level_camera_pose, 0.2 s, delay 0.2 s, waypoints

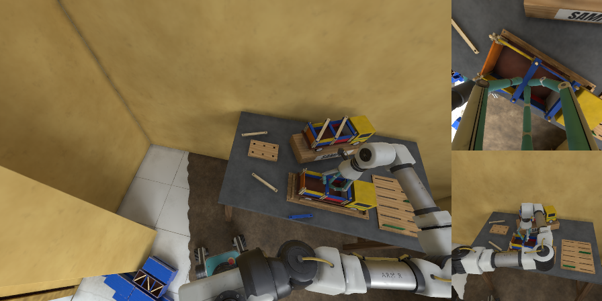R 480 866 315, -8 100 1, 97 8 -23, 9, tips 0 -17 199, 7 5 198, -7 5 198. Base. Camera 1810, -1 87 50, 100 1 0
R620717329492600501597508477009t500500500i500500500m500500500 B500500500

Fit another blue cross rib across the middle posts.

R620718328493600501597507478001t500507498i500496499m499496499 B500501500
